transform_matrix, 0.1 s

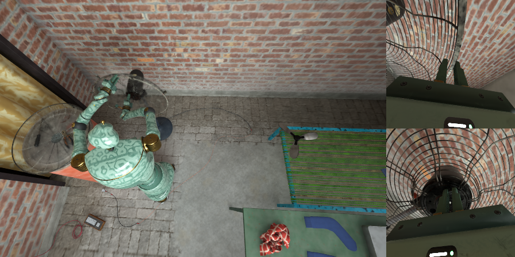R 661 -75 1056, 95 -32 4, -13 -27 95, 9. L 625 -87 1349, 78 -63 1, 2 3 100, 16. Base. Camera -407 -446 2359, 40 -8 -91, -28 -96 -4
right matrix: 0.290 -0.134 0.948 0.661 0.910 -0.267 -0.316 -0.075 0.295 0.954 0.044 1.056; gripper: 0.009
left matrix: 0.628 0.016 0.778 0.625 0.778 0.034 -0.628 -0.087 -0.037 0.999 0.009 1.349; gripper: 0.016
base: 0.000 0.000 0.000

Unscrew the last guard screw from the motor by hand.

right matrix: 0.260 -0.182 0.948 0.662 0.832 -0.456 -0.316 -0.076 0.490 0.871 0.033 1.056; gripper: 0.024
left matrix: 0.627 -0.005 0.779 0.626 0.779 0.030 -0.627 -0.087 -0.020 1.000 0.022 1.351; gripper: 0.000
